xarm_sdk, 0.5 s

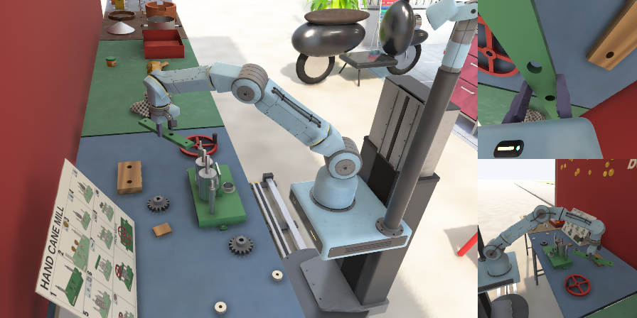R 644 -284 933, 2 -1 -100, 80 60 1, 39. Base. Camera 689 934 1650, -23 -79 -57, -97 24 5
arm.set_servo_cartesian([644.5, -283.6, 933.1, 179.7, 1.2, 126.7])
arm.set_gripper_position(465)
base.move(0.0, 0.0, 0.0)

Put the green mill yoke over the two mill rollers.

arm.set_servo_cartesian([610.0, -226.3, 989.2, 180.3, 1.4, 161.3])
arm.set_gripper_position(331)
base.move(0.0, 0.2, 0.0)
